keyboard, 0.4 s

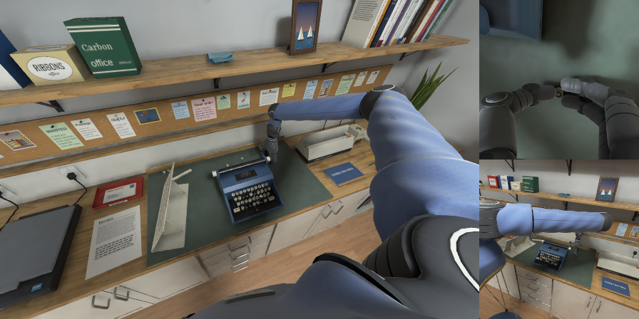R 188 804 784, 0 100 -1, -40 0 91, 7, tips 0 -16 158, 15 12 159, -15 15 160. Base. Head -20 45. Camera 839, 0 71 70, 100 0 0

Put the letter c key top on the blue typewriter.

> r24 s1 x7
